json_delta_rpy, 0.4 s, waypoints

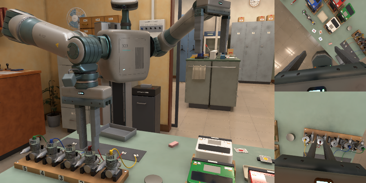R 630 -498 101, 0 0 -100, -83 -55 0, 28. L 686 -49 358, 0 0 -100, 0 -100 0, 128. Camera 1167 -715 365, -80 57 -20, 58 81 -1

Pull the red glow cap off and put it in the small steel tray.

{"right": {"position": {"x": -0.4, "y": 0.1, "z": -0.5}, "grip": 0.00}, "left": {"position": {"x": 0.2, "y": 0.0, "z": -0.2}, "rotation": {"roll": -0.1, "pitch": -0.1, "yaw": 0.0}}}
